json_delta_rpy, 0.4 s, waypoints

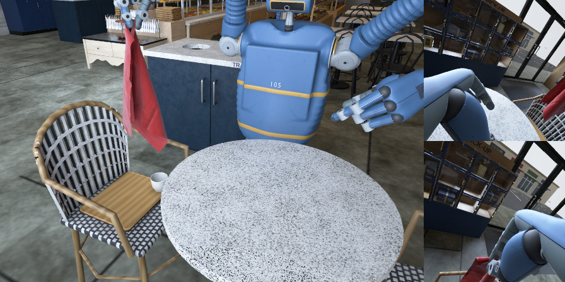R 793 -303 1230, 20 -4 -98, 88 -43 19, 0, tips 27 64 197, 30 88 199, 11 72 101, -19 69 90. L 681 345 1018, -14 -81 -57, -98 17 0, 54, tips 27 -20 198, 27 -130 200, 11 -70 120, -18 -65 107. Camera 1571 354 1345, -79 -39 -48, -45 90 1

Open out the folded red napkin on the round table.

{"right": {"position": {"x": -24.9, "y": 159.7, "z": 46.8}, "rotation": {"roll": -2.0, "pitch": -0.9, "yaw": 21.2}, "thumb": {"thumb_x": 1.8, "thumb_y": 20.9, "thumb_z": -7.8}, "index": {"index_x": 3.2, "index_y": -19.8, "index_z": -7.8}, "middle": {"middle_x": 0.0, "middle_y": 0.0, "middle_z": 0.2}, "ring": {"ring_x": 0.0, "ring_y": 0.0, "ring_z": 0.1}}, "left": {"position": {"x": 0.2, "y": -0.2, "z": 0.0}, "rotation": {"roll": 0.0, "pitch": 0.0, "yaw": 0.1}, "thumb": {"thumb_x": 0.2, "thumb_y": 0.1, "thumb_z": 0.0}, "index": {"index_x": 0.1, "index_y": 0.3, "index_z": 0.0}, "middle": {"middle_x": 0.0, "middle_y": 0.0, "middle_z": 0.2}, "ring": {"ring_x": 0.0, "ring_y": 0.0, "ring_z": 0.1}}}
